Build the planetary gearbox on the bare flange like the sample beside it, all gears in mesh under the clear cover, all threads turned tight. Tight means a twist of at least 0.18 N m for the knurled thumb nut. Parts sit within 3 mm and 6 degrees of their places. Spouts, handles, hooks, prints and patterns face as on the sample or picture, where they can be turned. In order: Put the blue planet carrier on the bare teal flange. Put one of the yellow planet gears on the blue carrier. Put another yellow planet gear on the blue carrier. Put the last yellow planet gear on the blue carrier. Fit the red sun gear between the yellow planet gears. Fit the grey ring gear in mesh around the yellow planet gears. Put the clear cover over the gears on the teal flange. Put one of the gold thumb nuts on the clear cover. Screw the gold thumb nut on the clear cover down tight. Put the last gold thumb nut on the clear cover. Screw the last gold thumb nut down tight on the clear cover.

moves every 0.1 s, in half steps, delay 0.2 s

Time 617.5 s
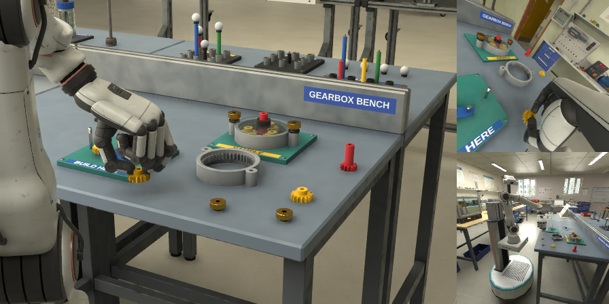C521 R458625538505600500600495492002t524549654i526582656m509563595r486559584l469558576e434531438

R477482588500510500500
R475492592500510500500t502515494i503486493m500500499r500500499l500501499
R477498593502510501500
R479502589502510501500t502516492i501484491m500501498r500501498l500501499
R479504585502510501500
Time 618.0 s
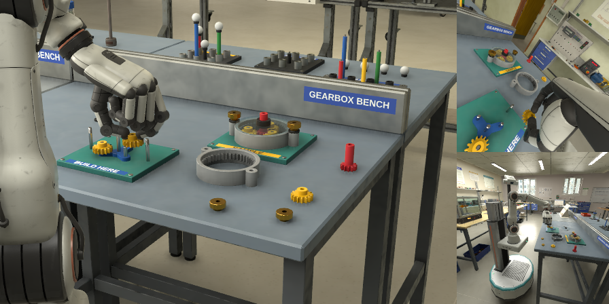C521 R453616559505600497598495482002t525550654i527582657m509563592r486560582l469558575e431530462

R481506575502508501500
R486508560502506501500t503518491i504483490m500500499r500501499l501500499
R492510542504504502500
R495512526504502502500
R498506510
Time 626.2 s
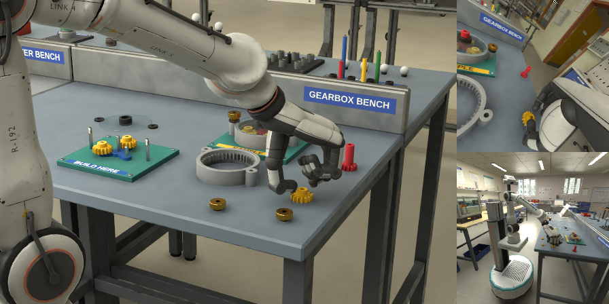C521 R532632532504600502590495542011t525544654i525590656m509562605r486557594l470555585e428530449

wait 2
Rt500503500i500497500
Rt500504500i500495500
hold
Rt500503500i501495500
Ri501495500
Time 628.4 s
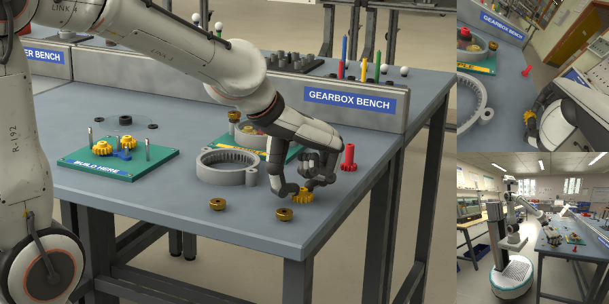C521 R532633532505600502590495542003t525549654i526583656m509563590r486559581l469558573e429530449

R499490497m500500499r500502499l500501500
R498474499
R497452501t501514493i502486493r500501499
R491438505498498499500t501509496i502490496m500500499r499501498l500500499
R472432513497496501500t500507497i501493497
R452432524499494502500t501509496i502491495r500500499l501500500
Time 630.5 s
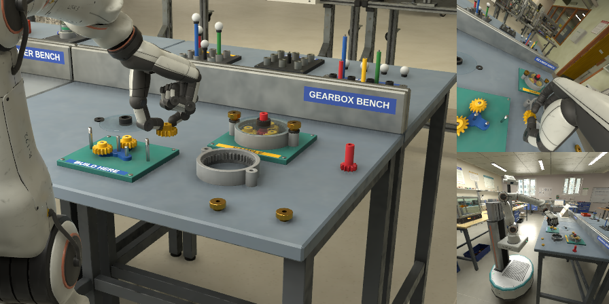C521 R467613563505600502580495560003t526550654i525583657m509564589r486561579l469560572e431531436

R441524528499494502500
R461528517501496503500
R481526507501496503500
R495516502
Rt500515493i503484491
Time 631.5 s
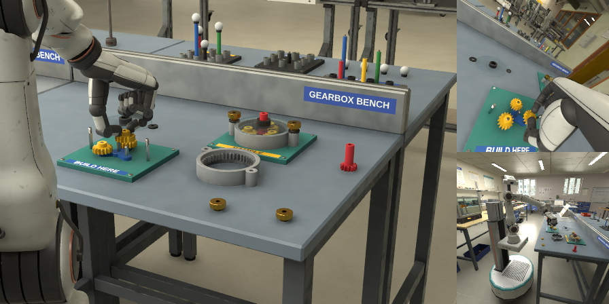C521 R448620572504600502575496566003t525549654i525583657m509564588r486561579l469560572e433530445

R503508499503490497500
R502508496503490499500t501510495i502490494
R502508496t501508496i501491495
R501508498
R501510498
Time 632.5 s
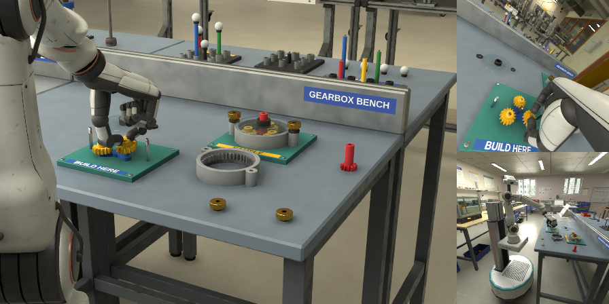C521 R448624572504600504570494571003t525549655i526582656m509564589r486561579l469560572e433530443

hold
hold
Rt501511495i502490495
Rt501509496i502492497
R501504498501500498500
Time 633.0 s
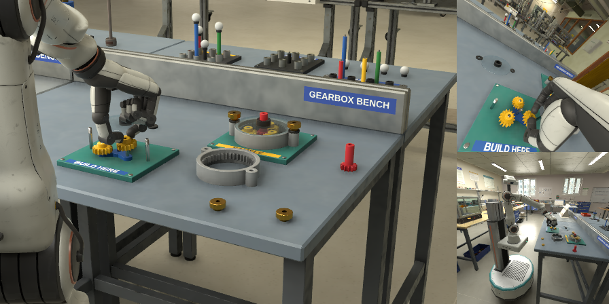C521 R448623572504600504570494571003t525549655i526582657m509564589r486561579l469560572e433530443

R501508498i501492496
R501508498
R501508498
R501508498
R503508499
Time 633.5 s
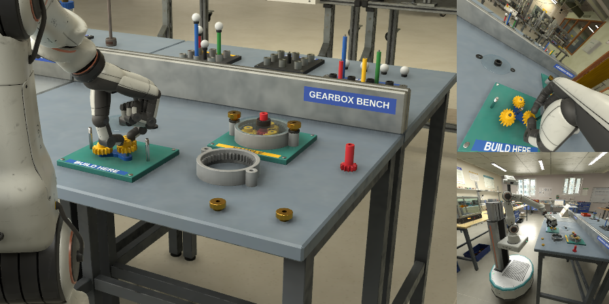C521 R448624572505600505570493571002t525549655i525582657m509564589r486561579l469560572e433530443

R503510499
R501510498
R501508498
R501508498
Rt501509496i502491495
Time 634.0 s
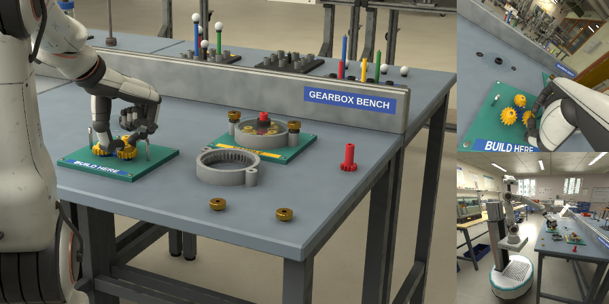C521 R448627572505600504570493571002t525549655i525582657m509564589r486561579l469560572e433530444

R501498498t501512495i502488494
hold
Rt501513494
Ri502487493
hold
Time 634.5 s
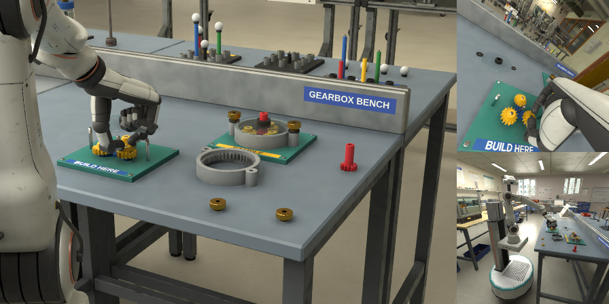C521 R448627572505600505570493571002t525550655i525582657m509564589r486561579l469560572e433530444

hold
Rt501510495i502489494m500500499
R501502498t501508496i502491495
R501504498
Rt501509496
Rt501511495i502489494m500500501
Rt501512494i502487493
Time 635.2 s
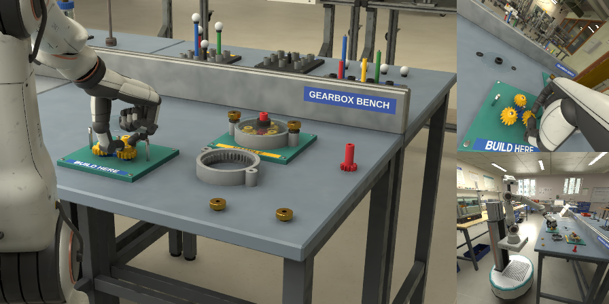C521 R448627572505600505570493571002t525550654i526582657m509564588r486561579l469560572e433530444

Rt501514494i503486492
Rt501511495i502488494
Rt500504498i501496498
R501502498t500499500i500501500
R501500498t500498500
Rt500497500i500502500
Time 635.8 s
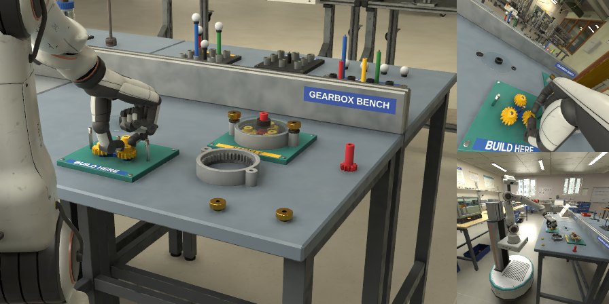C521 R448627572505600505570493571002t525550654i525582657m509564589r486561579l469560572e433530444

Rt500497500i499503500
Rt500495500i499507500m500499502r500499502l500499502
Rt500497500i499505500m500499508l501496504
Rm500497510r500499507l500498505
R501494498m500498510r500495507l501498508
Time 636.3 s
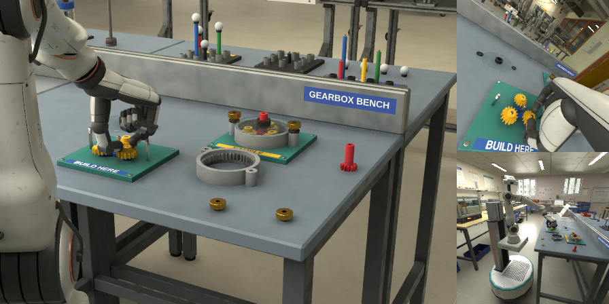C521 R448628572505600505570493571008t525546654i525586657m509564589r486561579l469560572e433530444

R501478498m500500508r500498509l501499507
R504458500r500499507l501500504
R516442499498502499500m500501503r500501505l501500502
R534436498497504501500m500500502r500500503l501500502
R565450497499506502500
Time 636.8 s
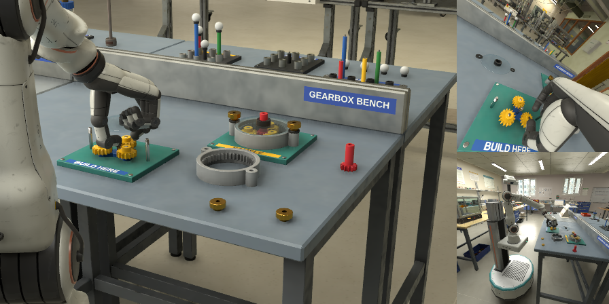C521 R449623572505600505570493571011t525544654i525590657m509562603r486557591l469556582e433530443

R593470494500506500500l500499502
R606486494500506500500
R608492495501508498500l500500501
R608498495501508498500
R608500495501508498500
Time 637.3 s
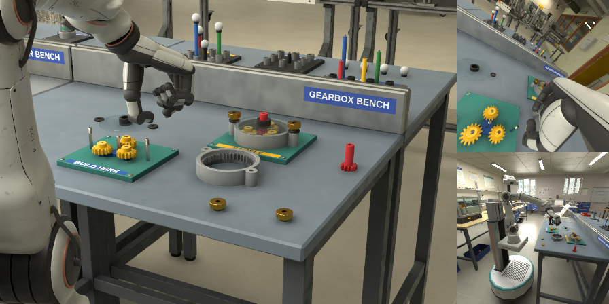C521 R468612571504600503573495568011t525544654i525590657m509561605r486557594l470555584e431530441

R606500494501508498500
R610500496502510496500
R608500495500510496500
R608500495499508497500t499500500
R608498495501508498500
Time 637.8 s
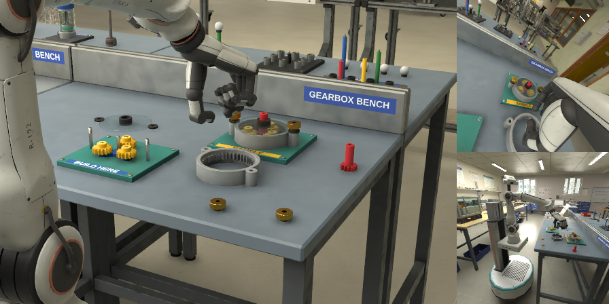C521 R500612570503600503579495562011t525544654i525590657m509561605r486557594l470555585e432530452

R605498496502508496500
R608500495500508496500
R608500495499508497500
R605500496501508498500
R604502495501508498500
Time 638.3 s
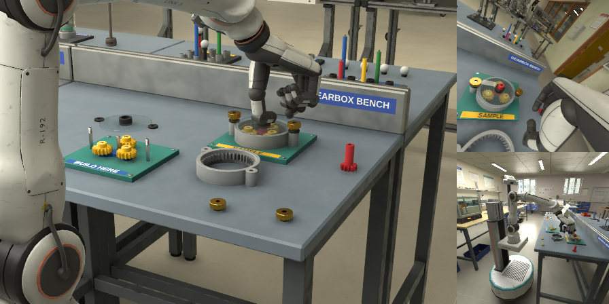C521 R527612569504600502582496557010t524544654i525590657m509561605r486557594l470555585e440530462

R595504495502508496500
R577508496502506496500
R557510495501506498500
R537514497
R516508499
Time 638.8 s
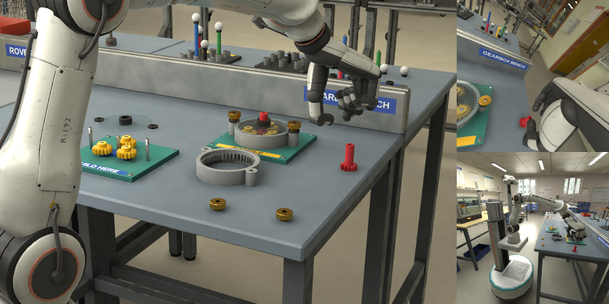C521 R553613568503600502586496551010t524544654i525590657m509561605r486557594l470555585e452534473

R504502500
hold
hold
hold
hold
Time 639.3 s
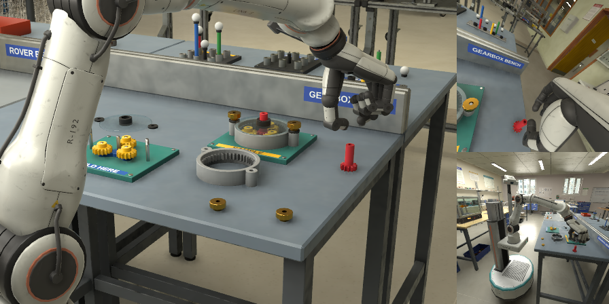C521 R559615568504600502587496550010t524544654i525590657m509561605r486557594l470555585e456536475

hold
R496496498
hold
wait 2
R499516497501500498500
R498536495501498498500
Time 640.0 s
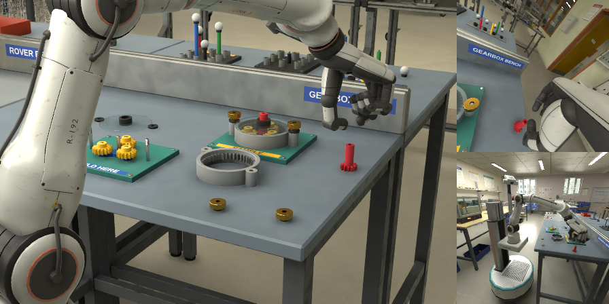C521 R558615568504600502587496550010t524544654i525590657m509561605r486557594l470555585e455536474

R497550497
R497548497
R497542497
R499528497501498498500
R501512498
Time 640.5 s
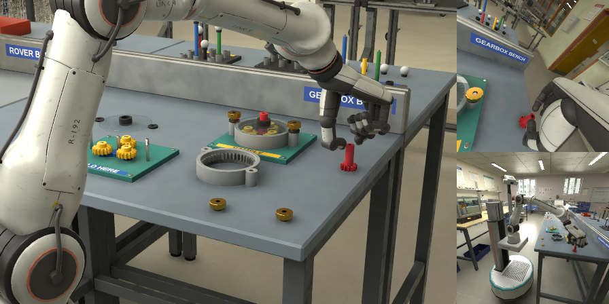C521 R558626567504600502586495551010t524544654i525590657m509561605r486557594l470555585e456536475

hold
R498498499
hold
Rt500502501i500497500
Rt500505501i501494500
hold
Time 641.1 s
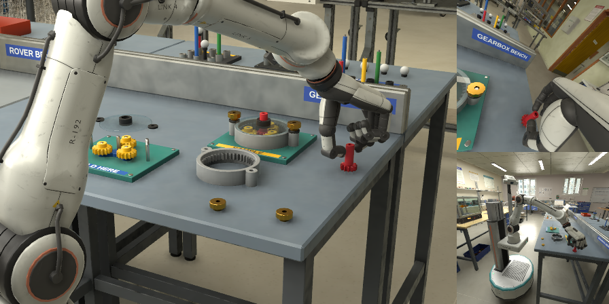C521 R558629568505600502586494551010t524544654i525590657m509561605r486557594l470555585e457536476

Rt500504500i501494500
Ri500494500
Rt500498499i500499499
R499498497t501503497i501496497m500500498r500500498l501500498
Rt502508495i502492495m500500495r500500496l501500496
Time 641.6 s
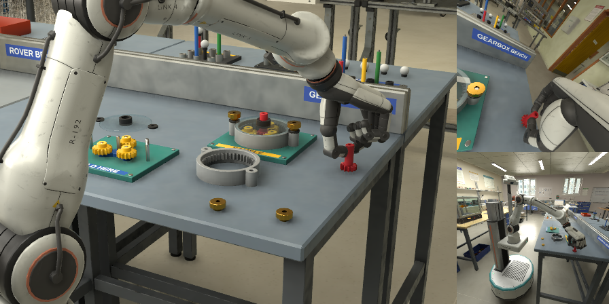C521 R558629568505600502586494551002t524548655i525582658m509561605r486557594l470555585e457536476

Rt502512495i502490495r500500496
Rt501510496m500500495r500500496l501501496
Rt501512496i501490496m500500495r500500496l501501496
Rr500500496
Rm500500496r500501496l500501497
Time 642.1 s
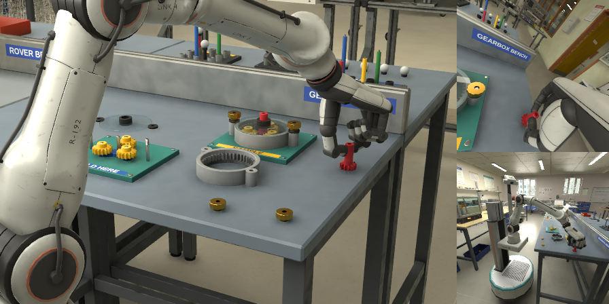C521 R558629567505600502586494551001t524549654i526581656m509562599r486557589l470556580e457536476

R499496497i502489495m500500496r500501496l500501497
R499484497
R498468499m500501496r499501496l500501497
R494448499
R487436500
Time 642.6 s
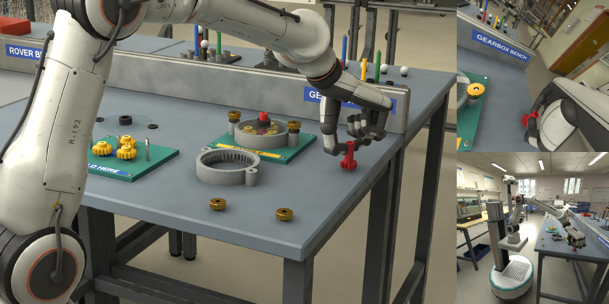C521 R558627567505600502586494551001t524549654i526581656m509562593r486558583l470558575e456536475

R459432503m500502498r500502499l500501499
R429440505499498502500
R409460507499496502500
R399480509499496502500r499502499
R392492510499496502500
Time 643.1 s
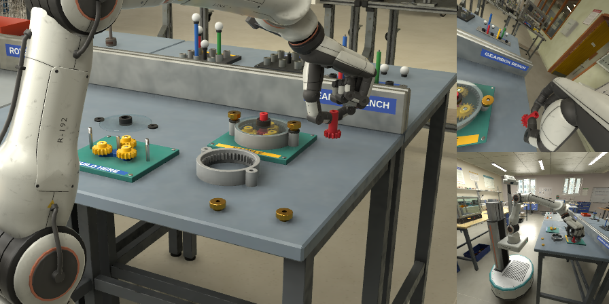C521 R547611569505600503585494552002t524549654i526581656m509564589r486560580l469559573e450533470

R390496509499496502500
R392500510499496502500
R392502510
R392502510499496502500
R394500511
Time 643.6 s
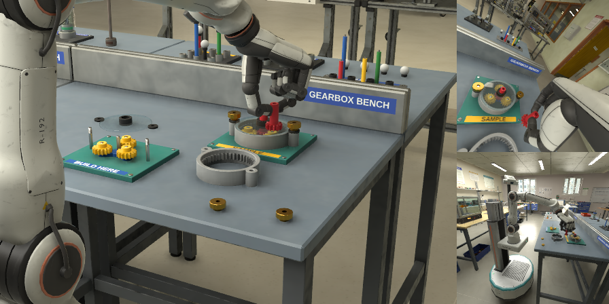C521 R518609571506600503583494555002t524549654i526581656m509564589r485561579l469559572e437530460

R395500509500496504500
R392502510500496504500
R392502510498496504500
R392500510498496504500
R392500510498496504500
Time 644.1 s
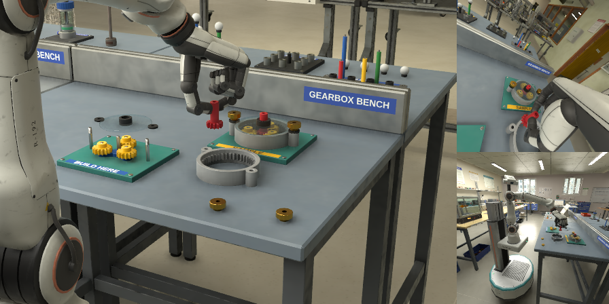C521 R489609574506600503582493557002t524549654i526581656m509564589r485561579l469559572e432530451

R392502510498496504500
R394502511498496504500
R397502510500496504500
R408506508500496504500
R422510506
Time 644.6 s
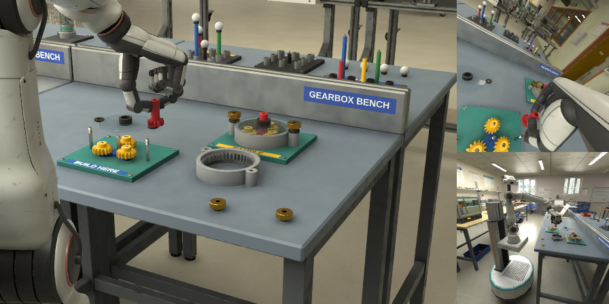C521 R460609577505600503580494559002t524549654i526581656m509564589r485561579l469559572e432530449

R445512505499498502500
R463514503499498502500
R484510501
hold
hold
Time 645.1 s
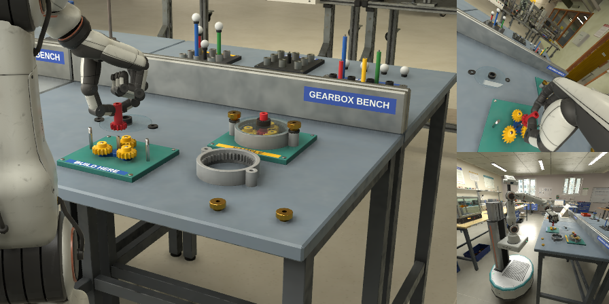C521 R443612579505600503579494561002t524549654i526581656m509564589r485561579l469559572e432530451

R501498498
R501498498499498502500
R501500498500494500500
R501502498502490501500
R501502498502488501500
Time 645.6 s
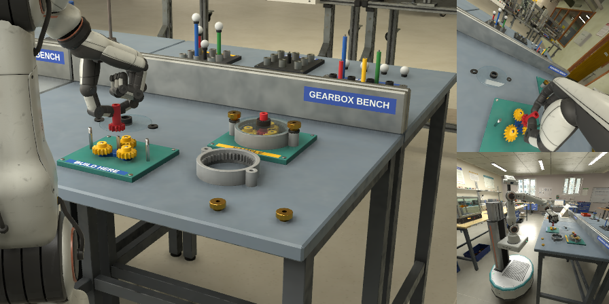C521 R443612579504600503578495562002t524549654i526581656m509564589r485561579l469559572e432530452

R502502496500486500500
R502504496500486500500
R503504499500488500500
R503502499500488500500
R502502496502488501500
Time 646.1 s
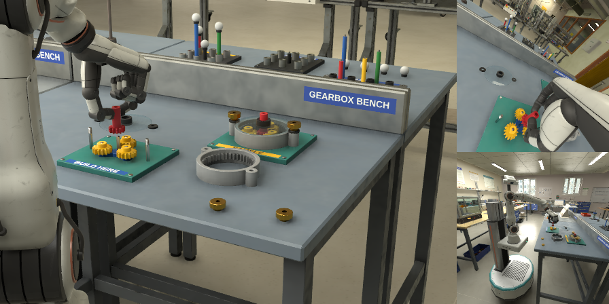C521 R443613579504600503570495571002t524549654i526581656m509564589r485561579l469559572e433530449

R502502496502486501500
R501502498500488500500
R501506498500494500500
R501508498
R501510498
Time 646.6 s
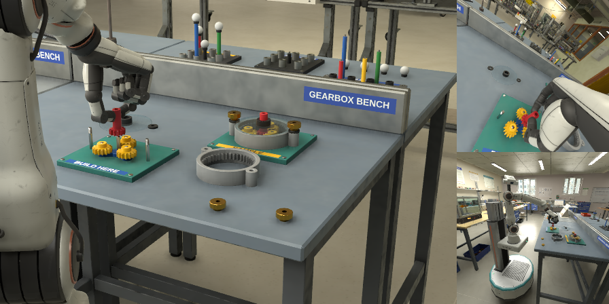C521 R443615579503600504562495578002t524549654i526581656m509564589r485561579l469559572e433530446

R501510498
R501510498
R501510498
R501510498
R501510498
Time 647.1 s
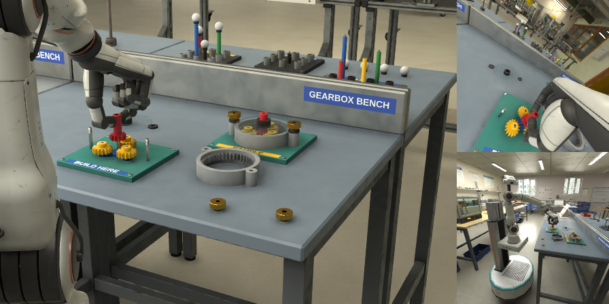C521 R443618579503600504562495579002t524549654i526581656m509564589r485561579l469559572e433530446

R501510498
R501508498
R501508498
R501510498500498500500t503511495i502489494
R501510498500490500500
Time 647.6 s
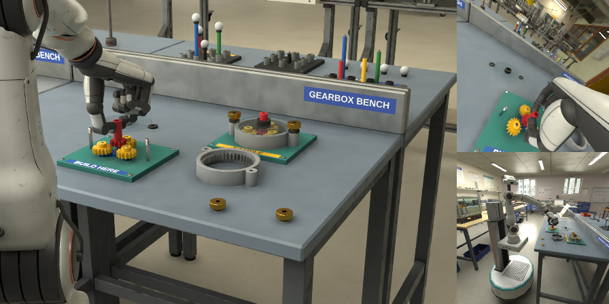C521 R443621579503600504562495579002t524549654i526581657m509564589r485561579l469559572e433530447

R501510498502480501500
R501510498502472501500
R500508500500470500500
R501504498500480500500
hold
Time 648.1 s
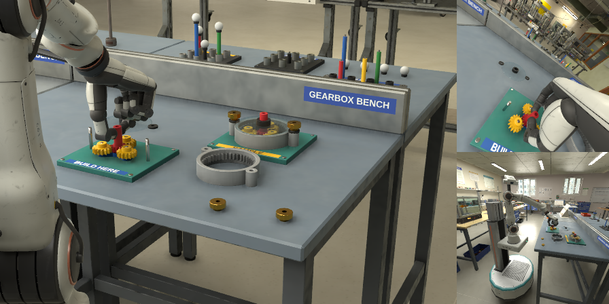C521 R443624579502600504548495588002t525549654i526581656m509564589r485561579l469559572e432530446

hold
R501500498t501508497i501492496
R501498498t500503499i500497499
Rt500499500i500501500
R501494498t500498500i500501500
R501486498t500498500i500501500
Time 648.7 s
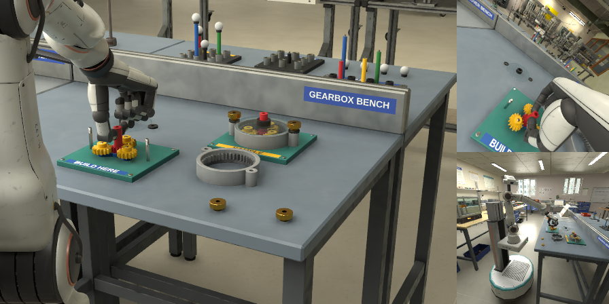C521 R443624579502600504543495590002t525549654i526581656m509564589r485561579l469559572e432530445

R501474498t501498500i500502500
R501456498t500495500i499506499m500499503r500499502l500499502
R501444498i499506499m500499508r500500505l500500504
R501442498t499498500i499504500m500499508r500498505l500499505
R501450498m500500509r500497509l502497508
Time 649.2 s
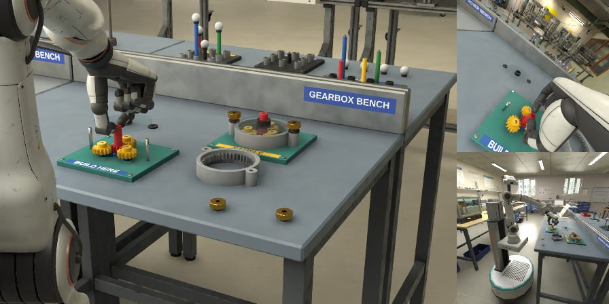C521 R443617579502600505543495590010t525544654i525587656m509564590r485560581l468559573e432530442

R501470498m499499508
R501490498m499500503r500501505l501499503
Rm500500503r500500503l500500503
Rm500500503r500500503
Rm500500503r500499502
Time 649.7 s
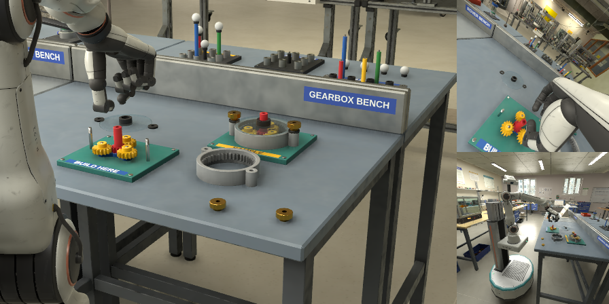C521 R443608579502600505543495590011t524543654i525590657m509562602r486558591l470556582e432530441

Rm500500502r500499501
R503500499m500500501
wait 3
Rt500499502i500502503m500500502
Rt501491511i498514514m499501517
Rt500474521i499533521m498515545
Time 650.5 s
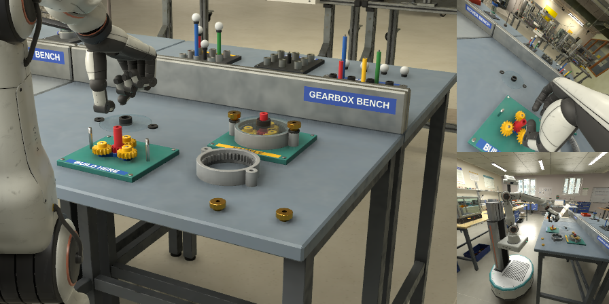C521 R443608579502600504543495590012t524543655i524590657m509562605r486557593l469556584e432530441

Rt500457520i504547516m497553565
Rt499453509i509540505m501583552
Rt497468500i505521499m501569524
Ri506508498m503536502
Rt498495498m501511499
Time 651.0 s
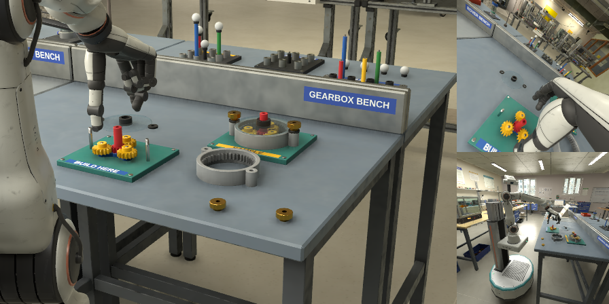C521 R443608579502600504543495590132t523489677i530646678m508638679r486557593l469556584e432530441

hold
R511498494500504500500t500499500
R528498491500510500500
R549500485500516500500
R565500479499522502500
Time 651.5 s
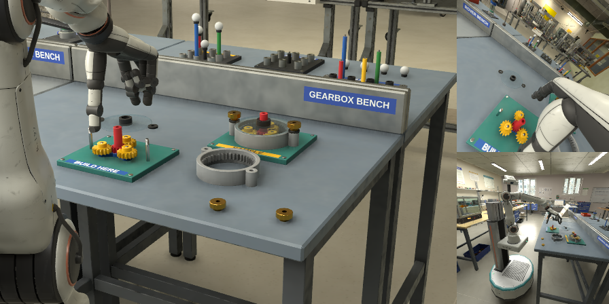C521 R445608578502600504545495589136t521484675i533642679m509649678r486557593l469556584e432530441

R578498474499528502500
R592498472500534500500
R597498470498536499500
R598498468498536499500
R598500468498536499500
